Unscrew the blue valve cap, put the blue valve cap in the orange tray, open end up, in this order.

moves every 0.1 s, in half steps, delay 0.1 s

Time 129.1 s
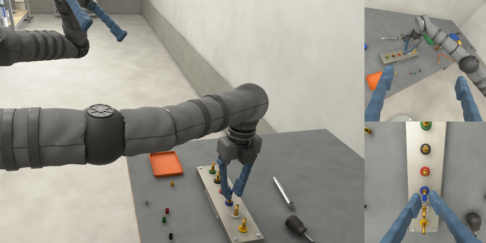C528 R540639414500600501595499531016e470570367 L457549457563553443457463418124e409582543

R494500500500658502500
R494500502500660502500
R496500504502660502500e498516496
R496500506500652500492e498518498
R496500504500610500500
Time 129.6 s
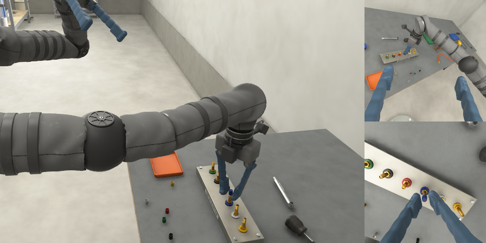C528 R539639415500600501570500428016e471571365 L457549457563553443457463418124e409582543

R498500502500554500500
R500500498500476500500
R502500496500410500500
R504500496500366500500
R504500496500348500500
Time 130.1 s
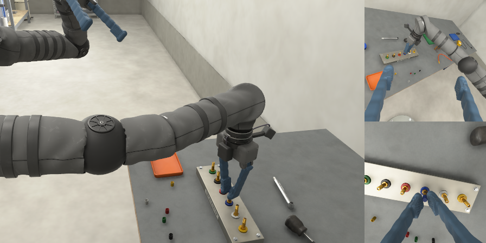C528 R539639415501600501565500424009e471573365 L457549457563553443457463418124e409582543

R506500496500342498500
R506500498498340498500
R506500500498340498500
R506500500498340498500
R506500502500340498500
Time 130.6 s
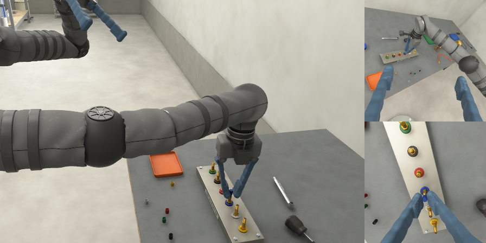C528 R539639414500600501597500524009e471570367 L457549457563553443457463418124e409582543

R506500502500340498500
R504500504500340498500
R504500504500342498500
R502498506498342498500
R502498506500342498500
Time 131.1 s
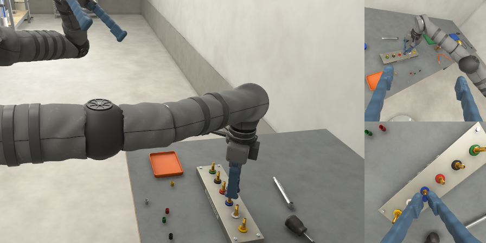C528 R540639415500600501520499598009e470568370 L457549457563553443457463418124e409582543

R500500506500340498500
R500500506500340498500
R498500504500340498500
R498500504500340498500
R496500502500340498500
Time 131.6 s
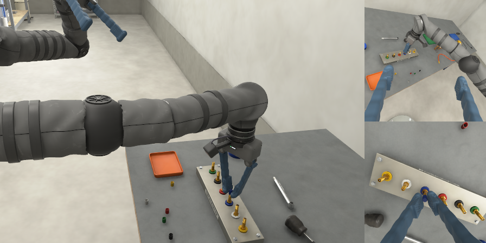C528 R540639416500600501428500569009e469567371 L457549456563553443457463418124e409582543

R496498502500340498500
R496498500500340498500
R494498500500340498500e505500484
R496498498500340498500
R496496496500340500500
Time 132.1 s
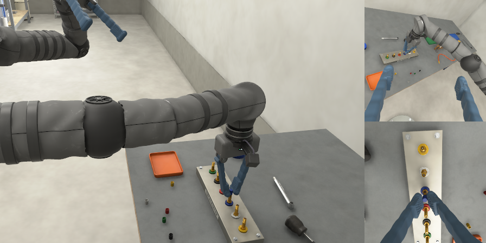C528 R539639416501600501411501454009e470566368 L457549457563553443457463418124e409582543

R496496496498340500500
R498496496498350498500
R498496496500392498500
R498496498500438500500
hold
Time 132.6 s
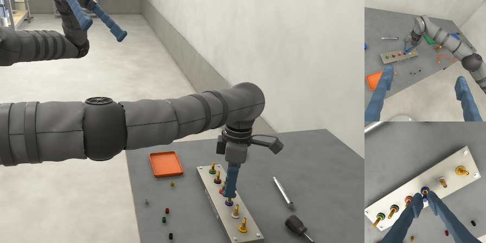C528 R538639415501600501489501401009e471565365 L457549457563553443457463418124e409582543

hold
R500496500
hold
hold
hold
